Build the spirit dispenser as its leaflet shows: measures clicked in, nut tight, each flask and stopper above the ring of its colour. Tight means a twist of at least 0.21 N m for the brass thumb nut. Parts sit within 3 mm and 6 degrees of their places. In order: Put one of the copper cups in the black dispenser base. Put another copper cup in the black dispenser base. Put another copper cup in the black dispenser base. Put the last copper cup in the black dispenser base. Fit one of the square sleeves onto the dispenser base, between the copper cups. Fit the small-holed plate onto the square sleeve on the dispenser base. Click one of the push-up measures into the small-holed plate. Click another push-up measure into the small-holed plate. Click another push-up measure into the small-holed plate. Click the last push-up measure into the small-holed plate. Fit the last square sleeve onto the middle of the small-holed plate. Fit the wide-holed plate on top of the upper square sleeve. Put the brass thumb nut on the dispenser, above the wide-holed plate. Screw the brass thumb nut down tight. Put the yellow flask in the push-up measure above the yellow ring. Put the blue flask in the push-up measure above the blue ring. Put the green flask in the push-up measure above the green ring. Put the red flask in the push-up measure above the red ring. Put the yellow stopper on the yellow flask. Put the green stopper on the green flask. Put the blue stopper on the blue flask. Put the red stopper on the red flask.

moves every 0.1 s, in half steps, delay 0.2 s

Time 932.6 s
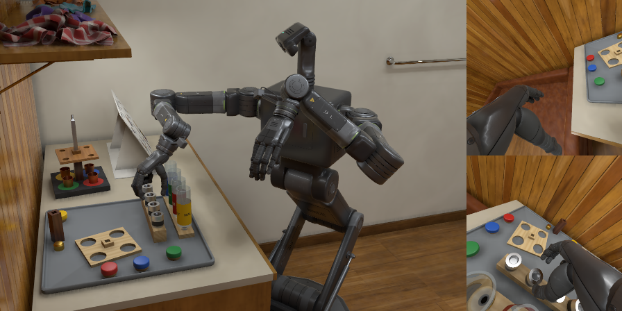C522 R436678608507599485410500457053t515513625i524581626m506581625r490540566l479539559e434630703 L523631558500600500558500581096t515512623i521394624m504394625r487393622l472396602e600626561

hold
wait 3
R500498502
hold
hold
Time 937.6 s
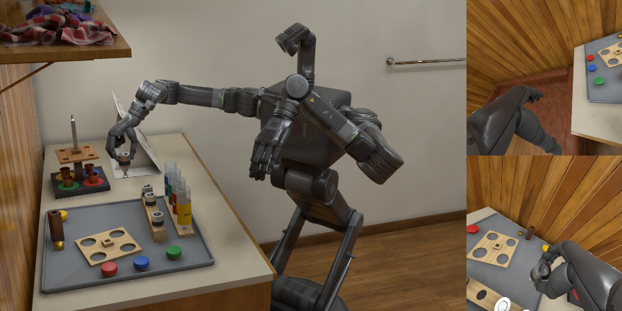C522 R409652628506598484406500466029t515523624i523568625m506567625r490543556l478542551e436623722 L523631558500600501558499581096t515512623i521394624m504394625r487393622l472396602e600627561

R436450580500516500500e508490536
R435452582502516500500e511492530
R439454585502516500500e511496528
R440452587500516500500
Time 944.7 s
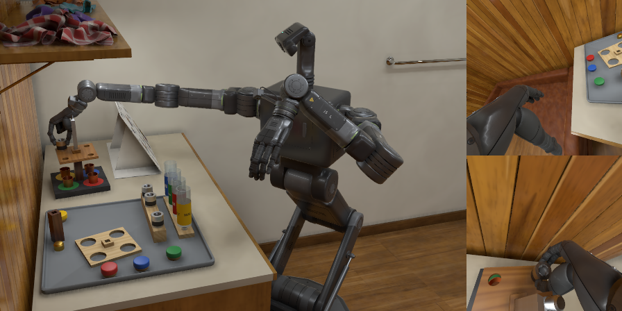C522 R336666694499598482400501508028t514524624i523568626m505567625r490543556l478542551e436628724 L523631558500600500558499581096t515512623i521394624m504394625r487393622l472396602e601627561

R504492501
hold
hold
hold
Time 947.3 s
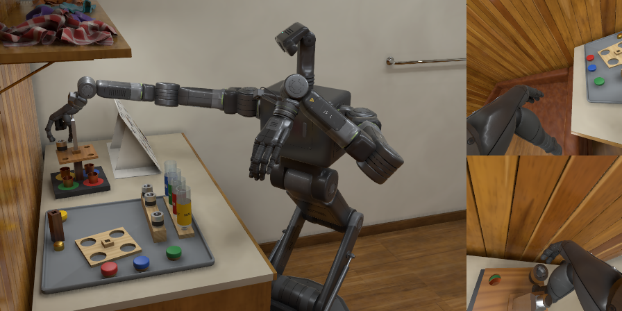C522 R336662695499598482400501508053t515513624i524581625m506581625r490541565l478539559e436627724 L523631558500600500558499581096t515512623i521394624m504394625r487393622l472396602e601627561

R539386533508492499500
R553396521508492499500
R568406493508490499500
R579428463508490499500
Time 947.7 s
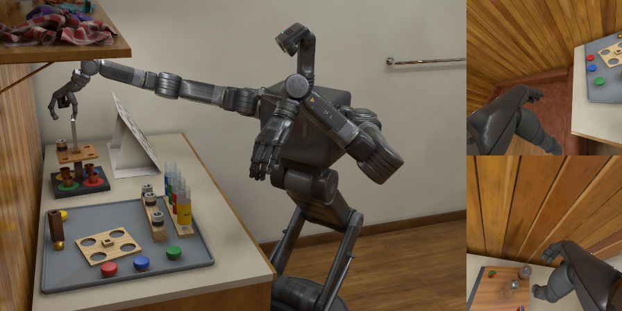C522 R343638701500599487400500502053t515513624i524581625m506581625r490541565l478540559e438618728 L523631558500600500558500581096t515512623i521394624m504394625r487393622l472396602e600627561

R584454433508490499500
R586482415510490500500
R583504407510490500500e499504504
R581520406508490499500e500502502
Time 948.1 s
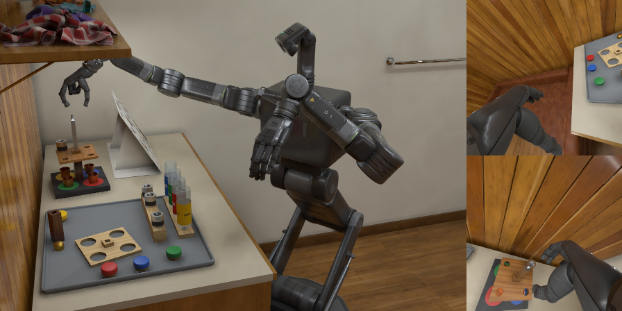C522 R357628692500600493400500496053t515513624i524581625m506581625r490541565l478540559e439618733 L523631558500600500558499581096t515512623i521394624m504394625r487393622l472396602e600627561

R581528406508490499500
R583536409508490499500
R582542411508490499500
R583548419508490499500
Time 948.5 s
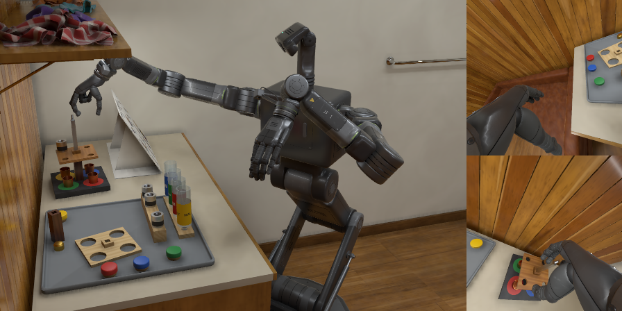C522 R372632674499600499401499490053t515513624i524581625m506581625r490541565l478540559e439619734 L523631558500600501558499581096t515512623i521394624m504394625r487393622l472396602e600627561

R584552425508490499500
R587556432508490501500
R588558436508490501500e492504478
R587562444508490501500e494502479
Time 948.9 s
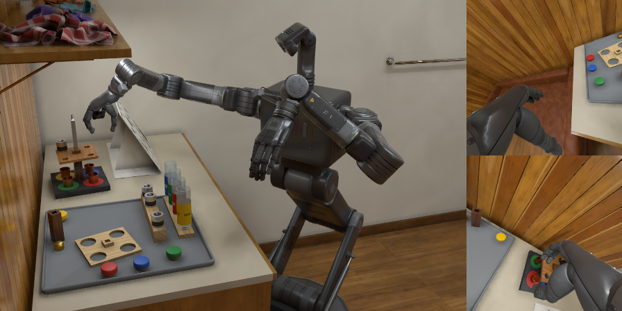C522 R388642658499600505401500483053t515513624i524581625m506581625r490541565l478540559e438621731 L523631558500600501558499581096t515512623i521394624m504394625r487393622l472396602e600627561

R588564448508490499500
R589568456508492499500
R592572463506492501500
R588578470506492501500
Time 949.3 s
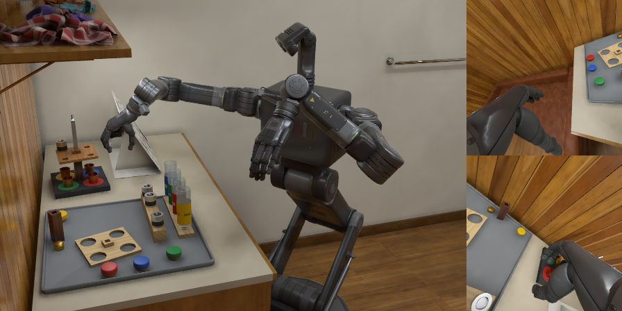C522 R405655647497599511403500476053t515513624i524581625m506581625r490541565l478540559e437622726 L523631558500600500558499581096t515512623i521394624m504394625r487393622l472396602e600627561

R581578479506492501500
R565572487506494501500
R544556493504496501500e497510483
R525536498
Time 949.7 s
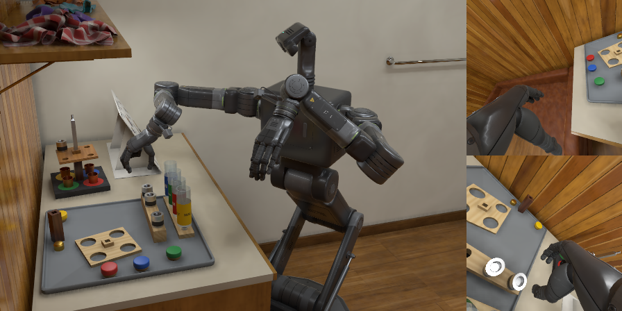C522 R422671642495599515404500471053t515513624i524581625m506581625r490541565l478540559e435626721 L523631558500600500558499581096t515512623i521394624m504394625r487393622l472396602e600627561

R510514500
R504504501
hold
hold
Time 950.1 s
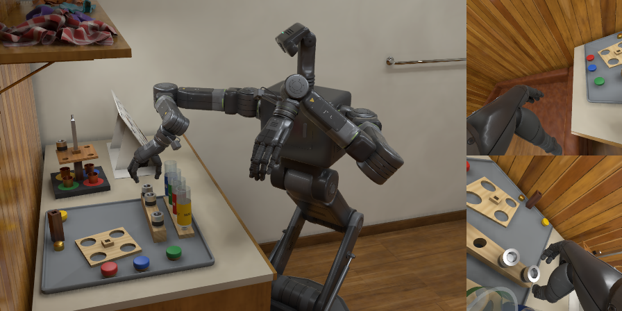C522 R426678641495599516405500470053t515513624i524581625m506581625r490541565l478540559e435627718 L523631558500600500558499581096t515512623i521394624m504394625r487393622l472396602e600627561

hold
hold
hold
R500498502
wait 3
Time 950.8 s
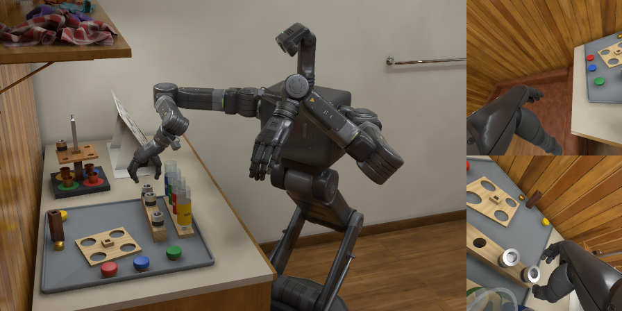C522 R426678641495599516405500470053t515513624i524581625m506581625r490541565l478540559e435627718 L523631558500600500558499581096t515512623i521394624m504394625r487393622l472396602e600627561

R500514500t500503500i500499500m500499500
R500530502t500510499i500495500m500495499r500500499l501500499
R502540502t500504500i500498500m500498500r500499500l501500500
R502536500t500498500
R502530500r500500501
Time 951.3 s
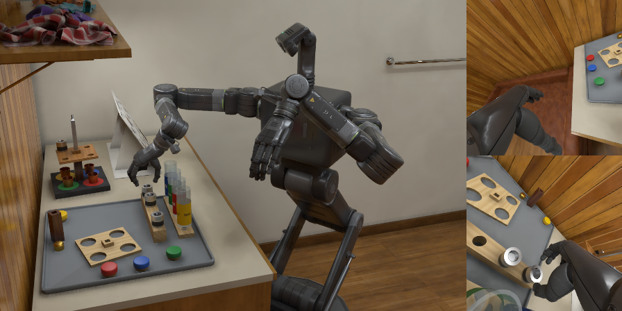C522 R425682641495599516405500470045t515518624i524578625m506578625r490541565l479539559e435629718 L523631558500600500558499581096t515512623i521394624m504394625r487393622l472396602e600627561

R502522500i500501500
R504512501
hold
hold
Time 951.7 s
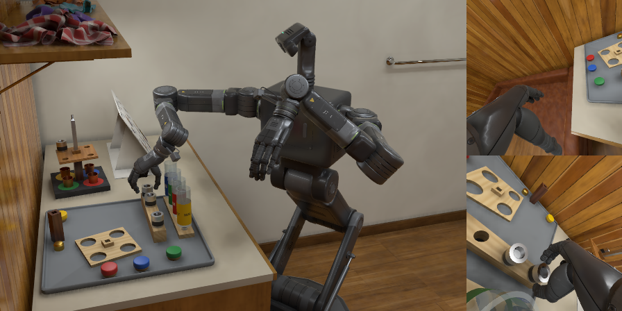C522 R425689641495599516405500470049t515514624i524579625m506579625r490540566l479540559e435631718 L523631558500600500558499581096t515512623i521394624m504394625r487393622l472396602e600627561

hold
Rt500505500i500495500m500495500
hold
Rt500505500i500495500m500495500
Rt500504500i500495500m501495500
Rt500504500i500495500m501495500
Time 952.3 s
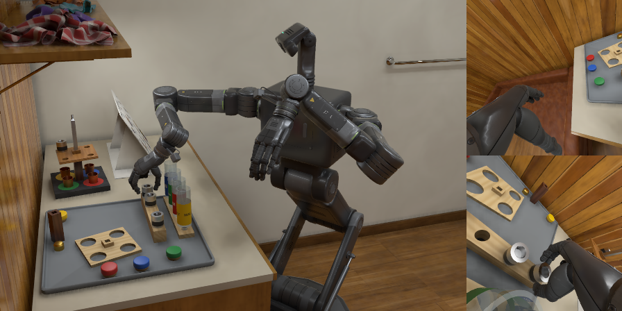C522 R425689641495599516405500470043t515518624i524576625m506575625r490540566l479540559e435631718 L523631558500600500558500581096t515512623i521394624m504394625r487393622l472396602e600627561

Ri500495500m500495500
Rt500499500i500495500m500495500
Ri500498500m500499500
Rt501511498i499496499m500496498r500500499l500500499
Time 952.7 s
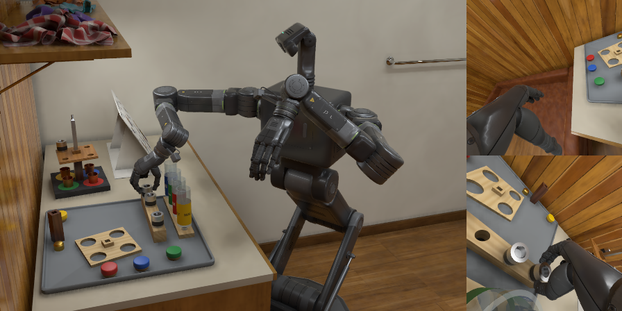C522 R425689641495599516405500470034t515521624i524570625m507569625r490540566l479540559e435631718 L523631558500600500558500581096t515512623i521394624m504394625r487393622l472396602e600627561

Rt502523495i499492498m499492497r500500497l500500497
Rt503531491i498488496m499488495
Rt502528492r500500497
Rt502528491i498485496m500486495r500500497l501500498
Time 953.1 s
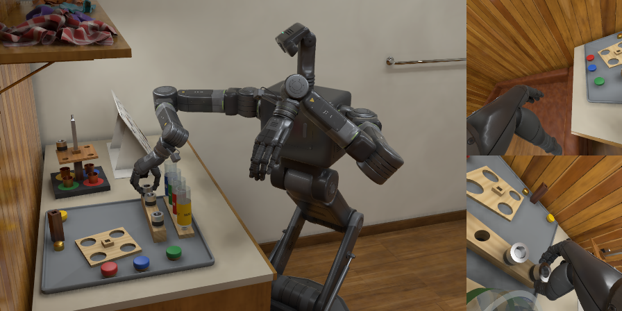C522 R425689641495599516405500470031t515522624i524568625m506568625r490540565l479540558e435631718 L523631558500600500558499581096t515512623i521394624m504394625r487393622l472396602e600627561

Rl501501498
Rr500500497l500501498
Rl500500498
Rr500501497l500500498
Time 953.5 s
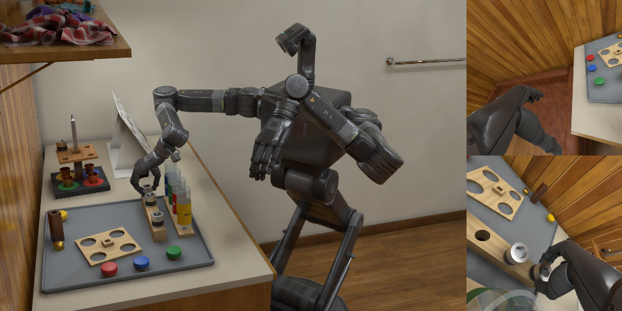C522 R425689641495599516405500470030t515523624i523568625m506568625r490540561l479540555e435631718 L523631558500600500558500581096t515512623i521394624m504394625r487393622l472396602e600627561

R502494500
R502470500r500501498l500501498
R498442502
R485418507r499501499
R467414515e504468523
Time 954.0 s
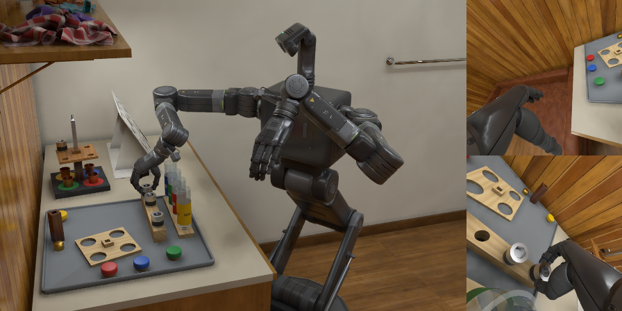C522 R425687641495599516405500470030t515523624i523568625m506568625r490541558l479541552e435631718 L523631558500600501558499581096t515512623i521394624m504394625r487393622l472396602e600627561

R435428523
R412446530r500501499l500501499
R399462535
R395460533
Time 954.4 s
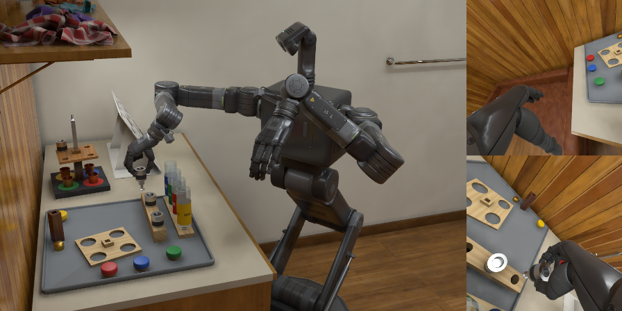C522 R416671645495599516405500470030t515523624i523568626m506568625r490542557l478541551e436625724 L523630558500600500558500581096t515512623i521394624m504394625r487393622l472396602e601626561

R397456533
R399452533
R403448534500498500500
R403446534
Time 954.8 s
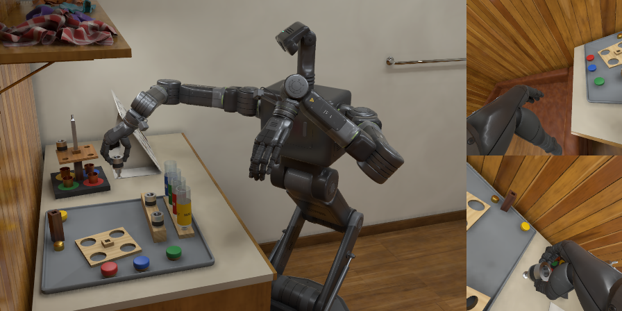C522 R397664650496599516405501470030t515523624i523568626m506568625r490543556l478542551e437625728 L523631558500600500558499581096t515512623i521394624m504394625r487393622l472396602e601626561

R404452538
R401460544e496484485
R401472548500500500500
R398480550
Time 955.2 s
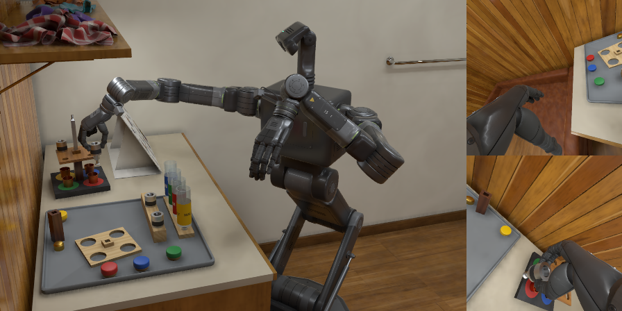C522 R377655658496599516405502469030t515523624i523568626m506568625r490543556l478542551e437623726 L523631558500600500558500581096t515512623i521394624m504394625r487393622l472396602e601626561

R402494548500500500500
R411502546498500500500
R431506535
R455506525
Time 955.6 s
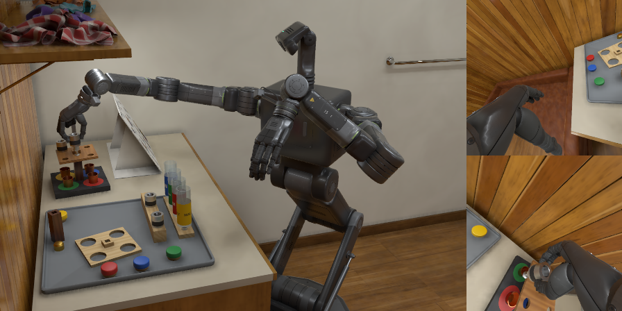C522 R354652669498599516405503469030t515523624i523568626m506568625r490543556l478542551e435620718 L523631558500600500558500581096t515512623i521394624m504394625r487393622l472396602e601626561

R478506510502500502500
hold
R502500498
hold
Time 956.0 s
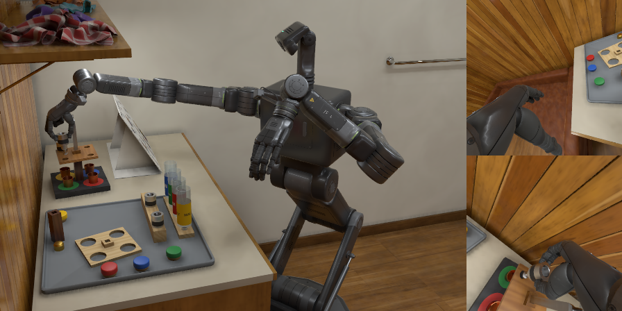C522 R345653673498599516405503469030t515523624i523568626m506568625r490543556l478542551e435620713 L523631558500600500558500581096t515512623i521394624m504394625r487393622l472396602e601626561

hold
hold
hold
hold
hold
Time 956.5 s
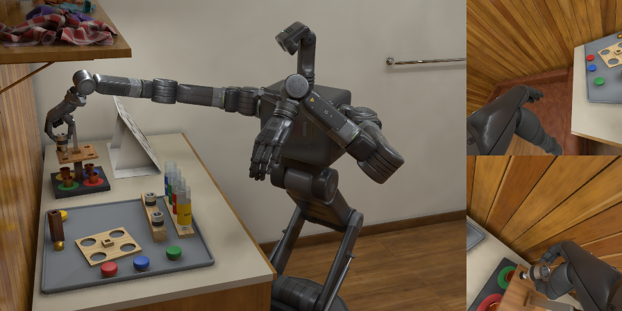C522 R345654673498599516405503469030t515523624i523568626m506568625r490543556l478542551e435620713 L523631558500600500558499581096t515512623i521394624m504394625r487393622l472396602e601626561

R506494501
hold
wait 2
R504504501
R504510501500500502500
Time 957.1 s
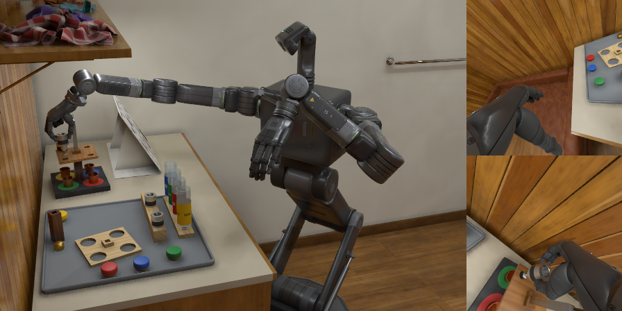C522 R345653673498599516405503469030t515523624i523568626m506568625r490543556l478542551e435620713 L523631558500600500558500581096t515512623i521394624m504394625r487393622l472396602e601626561

R504514501501500504500
R504512501
R504514503
R504514501
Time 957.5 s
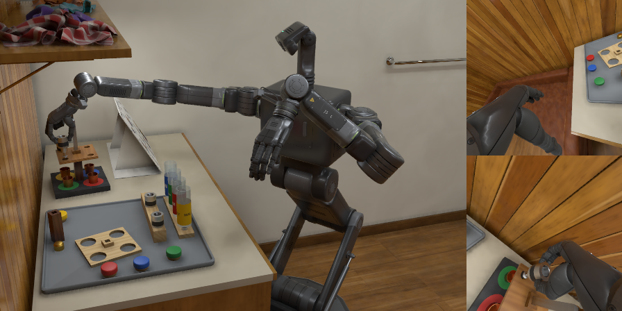C522 R345656673496599517405501469030t515523624i523568626m506568625r490543556l478542551e435622715 L523631558500600500558499581096t515512623i521394624m504394625r487393622l472396602e601626561

R504516499
R504520499
R504520501
R504518501
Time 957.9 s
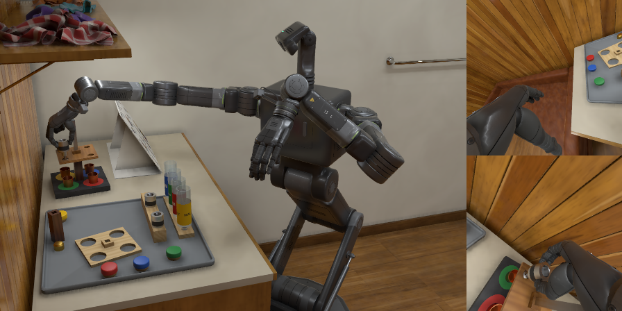C522 R345660673496598517405501469030t515523624i523568626m506568625r490543556l478542551e435623716 L523631558500600500558500581096t515512623i521394624m504394625r487393622l472396602e601626561

R504516501
R504516501
R504516501e499498504
R504514501e501502504
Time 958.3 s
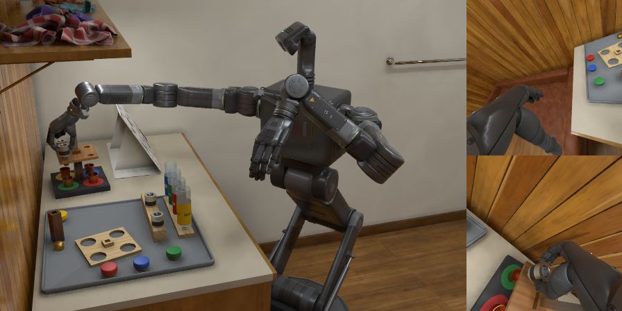C522 R345664673496598517405502469030t515523624i523568626m506568625r490543556l478542551e435625717 L523631558500600500558499581096t515512623i521394624m504394625r487393622l472396602e601626561

Re502504502
R504498501
hold
hold
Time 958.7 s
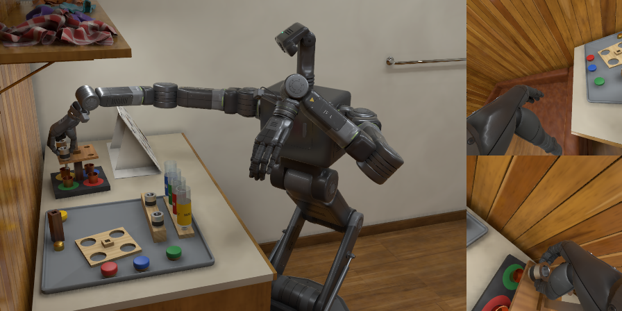C522 R345667673496599517405501469030t515523624i523568626m506568625r490543556l478542551e435626718 L523631558500600500558500581096t515512623i521394624m504394625r487393622l472396602e600627561

hold
R504502499504500501500t503537486i498480493m499481491
R505506497506500503500t503539484i498479492m499480490
R505510495508500503500m499479491r500501500
R503516496506500501500t504540483i497480493m499480491
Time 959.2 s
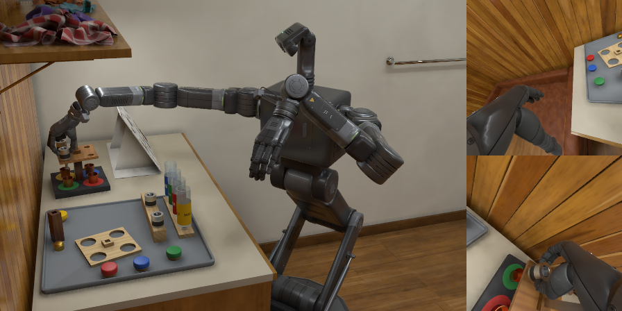C522 R345668673496598517405502469029t515523624i524568625m506568625r490543556l478542551e435626718 L523631558500600500558500581096t515512623i521394624m504394625r487393622l472396602e600627561

R502520500
R502524502t507540483
R504528503
R502530502502500498500
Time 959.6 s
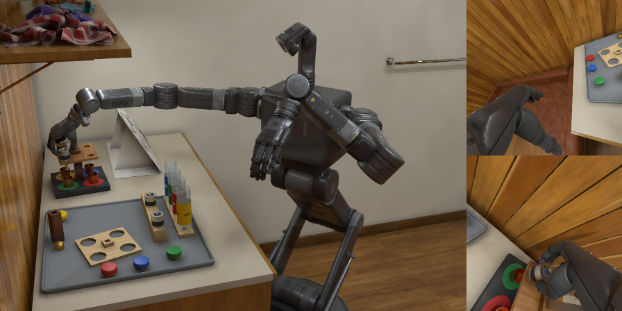C522 R346669672494598521405501469028t512524624i524566625m507568625r490543556l478542551e435626716 L523631558500600500558500581096t515512623i521394624m504394625r487393622l472396602e600627561

hold
hold
R501518504
R503508505
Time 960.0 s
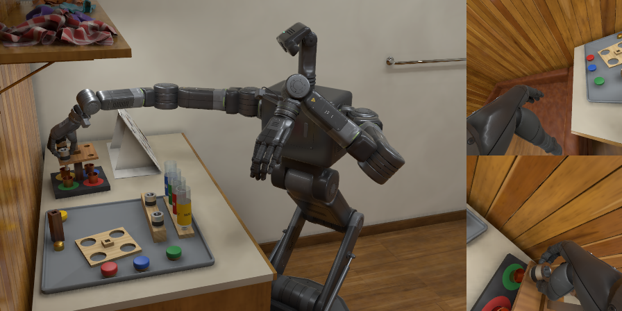C522 R346669672493598521405500470028t511524623i524566625m506568624r490543556l478542551e435627716 L524631558500600500558500581096t515512623i521394624m504394625r487393622l472396602e600627561

R503498507494500499500
R505488507489500502500
R505480507
R505474505496500501500
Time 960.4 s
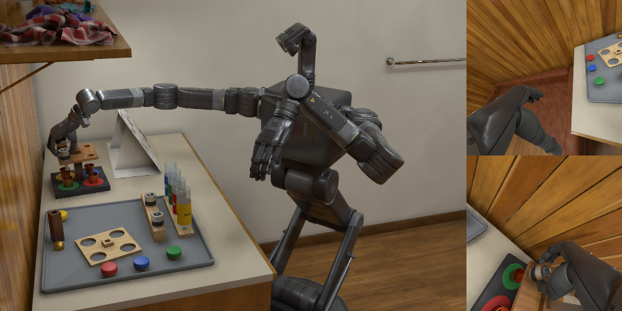C522 R346669672494598520405500469028t511524623i524566625m507568625r490543556l478542551e435626717 L523631558500600501558499581096t515512623i521394624m504394625r487393622l472396602e600627561

R506478501
hold
hold
hold
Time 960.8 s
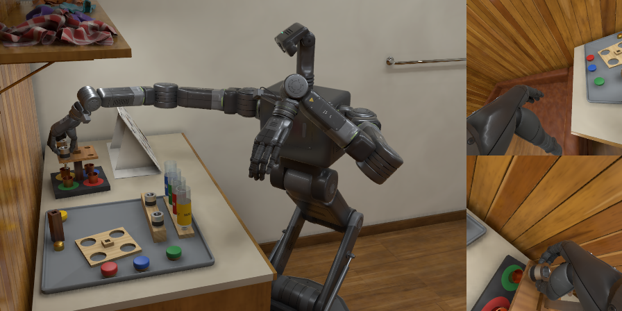C522 R345667673493598517405499470029t512524624i525567625m507568625r490543556l478542551e435626720 L522631558500600500558499581096t515512623i521394624m504394625r487393622l472396602e600627561

hold
R504488499
R504490499t505540483
R504498499
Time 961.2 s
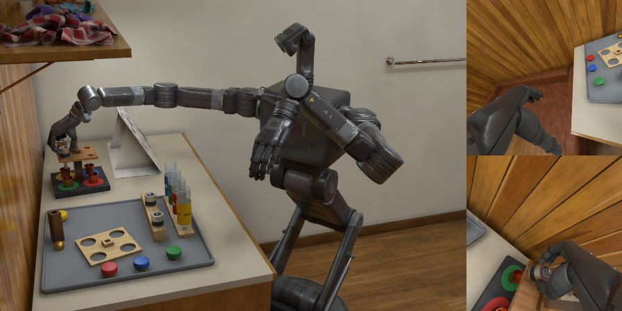C522 R346667673493598516405498470029t513524624i525566625m507568625r490543556l478542551e435626720 L523631558500600500558500581096t515512623i521394624m504394625r487393622l472396602e601627561

R504504499
R504506501
R504504501
hold
hold
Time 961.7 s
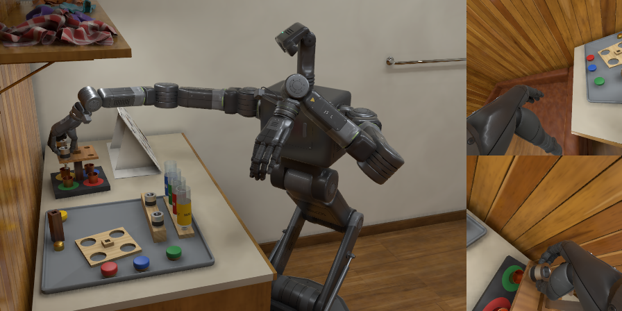C522 R346667673493598516405498470028t512524624i525566625m507568625r490543556l478542551e435626720 L523631558500600500558500581096t515512623i521394624m504394625r487393622l472396602e601627561

hold
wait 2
R501498504
hold
hold
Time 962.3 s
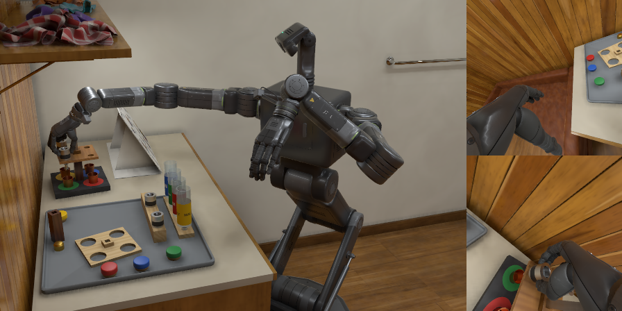C522 R346668673493598516405498470028t512524624i525566625m507568625r490543556l478542551e435627720 L523631558500600501558499581096t515512623i521394624m504394625r487393622l472396602e600627561

R504498503t505540484
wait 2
Rt502521494i498491497m499489496
R504498503500498502500t500499500i500499500m500499500
Ri500501500m500501500
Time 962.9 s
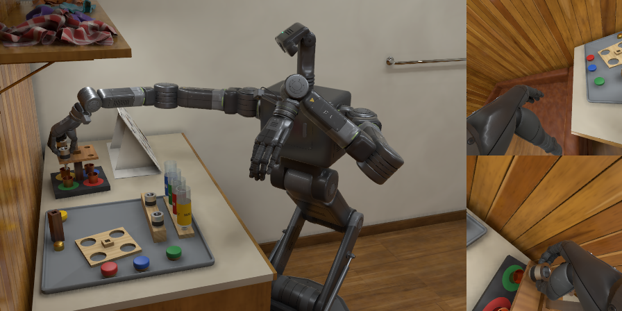C522 R346668673493598516405498470028t512524624i525566625m507568625r490543556l478542551e435627720 L523631558500600500558499581096t515512623i521394624m504394625r487393622l472396602e600627561

Rt500499500i500501500m500501500
R504496503t500499500i500502500m500501500
R502494502t500498500i500502500m500502500
Rt501492500i499508500m500508500r500498503l500498503
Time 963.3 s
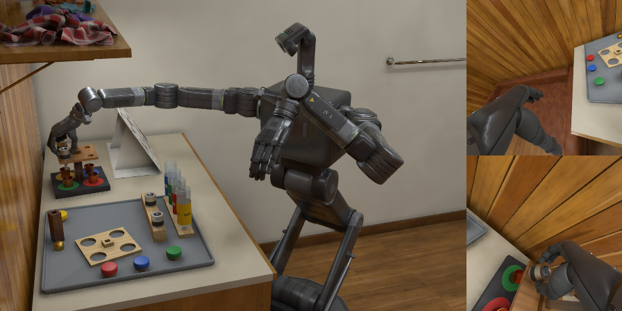C522 R346668673492598516405498469033t512521624i525569625m507571625r490543556l478542551e435627720 L523631558500600500558500581096t515512623i521394624m504394625r487393622l472396602e600627561

Rt502490500i499514500m500512500r500499503l500499503
Rt502493501m500508500r500498506l501498506
R504496499i499504500r500500504l501499503
Rt501500500r500499503
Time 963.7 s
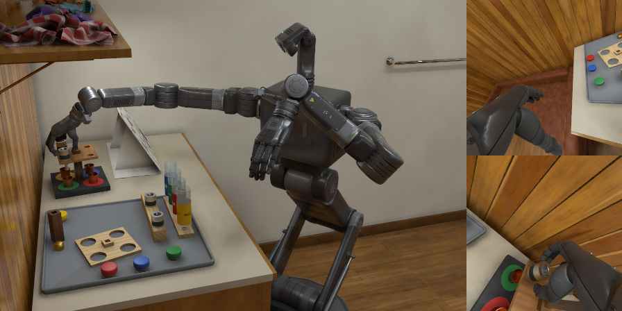C522 R345668674492598516405498469052t513513624i524580625m507580626r490542559l478541553e435627720 L523631558500600500558500581096t515512623i521394624m504394625r487393622l472396602e600627561

R504482499500498500500i500498500r500500502l500500502
R506454499r500500502
R526444480496492497500i500499500r500500502e501476504
R559458453493482495500r500500502l500500502
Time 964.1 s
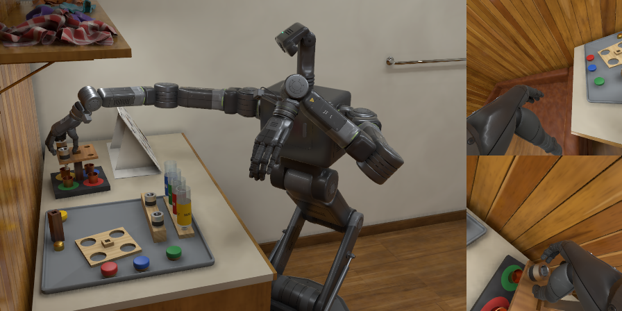C522 R346664673492598516405498468054t515513624i524582625m507582626r490541563l478540557e435626720 L523631558500600500558499581096t515512623i521394624m504394625r487393622l472396602e600627561

R584478433491476494500
R596492427490478496500r500499501
R597504429492484497500r500499501l501499501
R601512430497490495500
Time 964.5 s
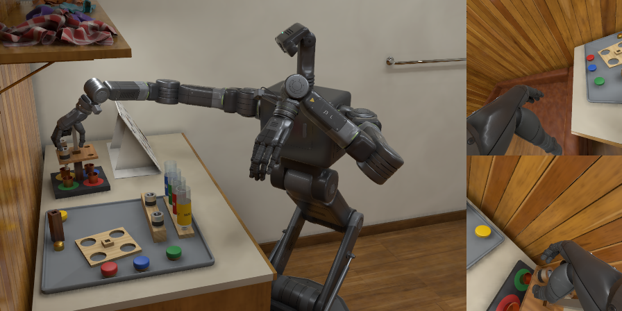C522 R357659663493599511410498457054t515512624i524581625m507582626r490541565l478540559e436624724 L523631558500600501558499581096t515512623i521394624m504394625r487393622l472396602e600627561

R604518437
R607522441498498498500
R610526452e501500506
R613528458
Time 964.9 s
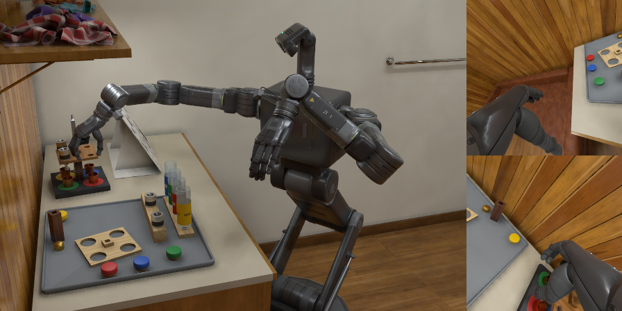C522 R377662650494599508412499452054t515513624i524581625m507582626r490540566l479539560e437625727 L523631558500600501558499581096t515512623i521394624m504394625r487393622l472396602e600627561

R610526460500498498500
R611528458498496498500
R609528454498494498500
R610528452496490497500
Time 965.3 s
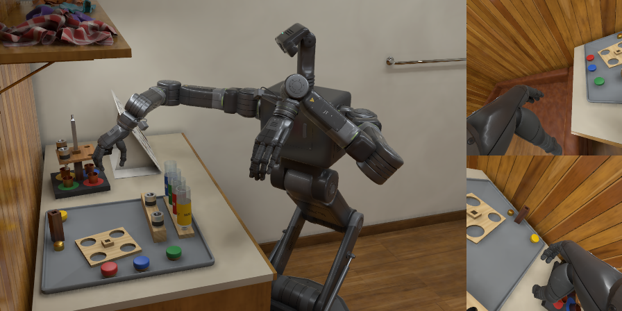C522 R402669640495600507413499451054t515513624i524581625m507582626r490540566l479539560e437627727 L523631558500600500558499581096t515512623i521394624m504394625r487393622l472396602e600627561

R606526451495486495500
R600526450493480493500e495504471
R584524458493480493500e496502475
R560520470493482493500
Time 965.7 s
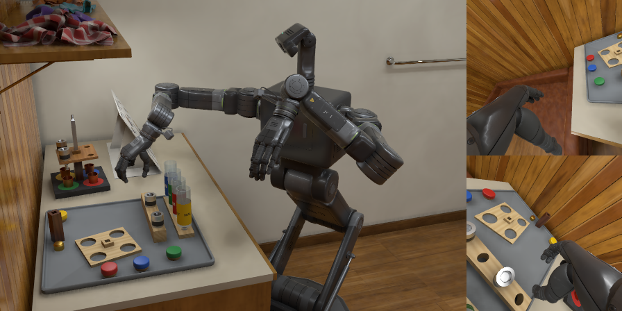C522 R420674631496600504417499445054t515513624i524581625m507582626r490540566l479539560e436628723 L523631558500600501558499581096t515512623i521394624m504394625r487393622l472396602e600627561

R538516482495488495500
R517508493498494498500
hold
hold
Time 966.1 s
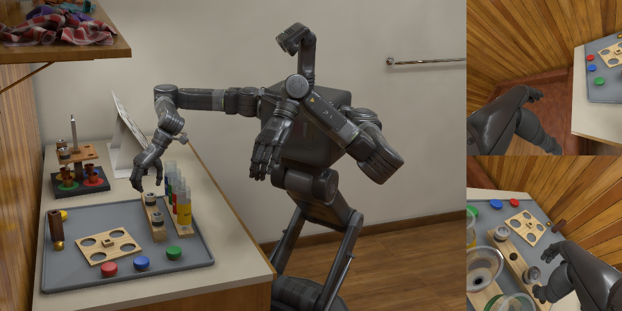C522 R431678625500600500423500436054t515513624i524581625m507582626r490540566l479539560e435629719 L523631558500600501558499581096t515512623i521394624m504394625r487393622l472396602e600627561

hold
R500498500
hold
R502498500
hold
